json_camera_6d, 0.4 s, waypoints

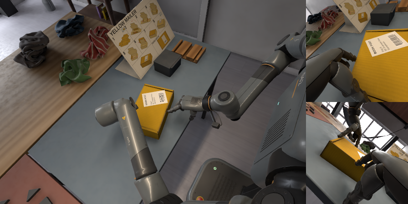R 126 51 830, -25 42 87, -91 -42 -6, 63, tips 17 -9 123, 28 98 126, 6 44 75, -13 40 67. L -92 68 833, 40 55 73, 29 68 -67, 71, tips 16 13 122, 29 -106 124, 6 -43 75, -13 -41 67. Base. Camera 794, -10 -55 -83
{"right": {"position": [0.126, 0.051, 0.830], "rotation": [-0.337, 0.806, -0.487, -0.906, -0.418, -0.064], "gripper": 0.063, "thumb": [0.017, -0.009, 0.123], "index": [0.028, 0.098, 0.126], "middle": [0.006, 0.044, 0.075], "ring": [-0.013, 0.040, 0.067]}, "left": {"position": [-0.092, 0.068, 0.833], "rotation": [0.867, -0.485, -0.117, 0.292, 0.684, -0.669], "gripper": 0.071, "thumb": [0.016, 0.013, 0.122], "index": [0.029, -0.106, 0.124], "middle": [0.006, -0.043, 0.075], "ring": [-0.013, -0.041, 0.067]}, "base": [0.000, 0.000, 0.000]}

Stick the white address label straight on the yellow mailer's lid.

{"right": {"position": [0.119, 0.050, 0.834], "rotation": [-0.337, 0.804, -0.490, -0.904, -0.422, -0.070], "gripper": 0.063, "thumb": [0.017, -0.009, 0.124], "index": [0.029, 0.101, 0.124], "middle": [0.006, 0.044, 0.075], "ring": [-0.013, 0.040, 0.067]}, "left": {"position": [-0.090, 0.070, 0.838], "rotation": [0.867, -0.483, -0.122, 0.293, 0.692, -0.660], "gripper": 0.056, "thumb": [0.018, -0.002, 0.125], "index": [0.029, -0.103, 0.124], "middle": [0.006, -0.043, 0.075], "ring": [-0.013, -0.041, 0.067]}, "base": [0.000, 0.000, 0.000]}
